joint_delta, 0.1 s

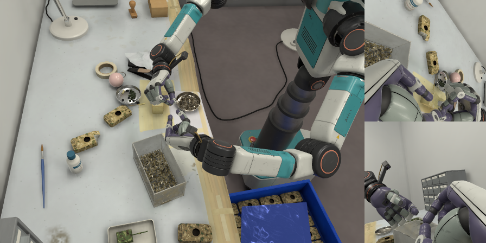R joints 88 8 -113 57 39 39 96, 605 200 906, -31 85 -43, 67 51 53, 0, tips 17 40 103, 20 53 102, 7 33 78, -8 30 71, -17 31 63. L joints 39 44 -10 81 98 -78 66, 596 256 928, -5 -100 -7, -71 -1 70, 0, tips 20 -32 122, 21 -63 123, 6 -28 83, -8 -25 78, -19 -28 75. Torso joints 319. Camera 713 802 1636, -15 -59 -79, -99 15 8

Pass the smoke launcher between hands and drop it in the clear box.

R483456493399481600527500t500502499i500498499m500500499r499500498l501500501 L492482493515488525523500t500500500i500500500m500500500r500500501l502500499
